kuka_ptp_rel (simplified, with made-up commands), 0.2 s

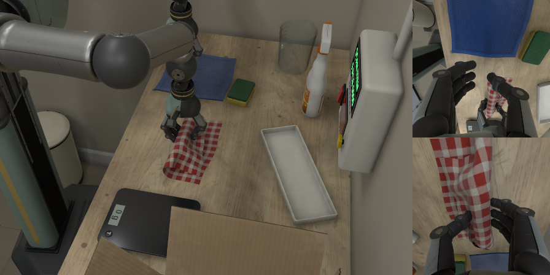R joints 102 26 -118 111 -65 2 3, 466 -117 49, 0 0 -100, -98 18 0, 30, tips 0 -24 144, 23 24 146, 0 24 146, -23 24 146. L joints 114 25 -113 119 -69 13 -9, 444 94 141, 0 0 -100, 98 -18 0, 21, tips 0 20 145, 23 -18 147, 0 -18 146, -23 -18 146. Torso joints 807. Base. Camera 585 -1013 966, -5 69 -72, 100 7 0

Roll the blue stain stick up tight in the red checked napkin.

R: PTP_REL {A1 1.30, A2 0.29, A3 0.66, A4 -1.31, A5 -0.94, A6 2.03, A7 -1.40}
R: GRIP(15.4)
L: GRIP(21.5)
